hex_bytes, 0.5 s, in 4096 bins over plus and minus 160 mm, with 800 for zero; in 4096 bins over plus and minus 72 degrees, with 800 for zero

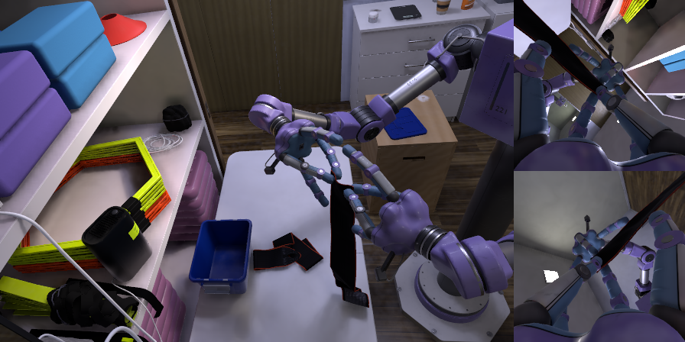R 86 599 577, 53 17 -83, 84 2 54, 0, tips 0 -6 182, 117 0 176, 0 13 183, -121 0 175. L 128 596 508, -54 18 82, -84 0 -55, 0, tips 0 5 181, 115 0 177, 0 -14 183, -116 0 177. Camera 1140, -10 69 71, 99 15 0

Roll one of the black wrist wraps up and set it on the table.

7AD8107F5805844B20FFF8008008007ED80080880080080083280080E7D88087FA7FB835505FFF800800800800800800800800800800800800
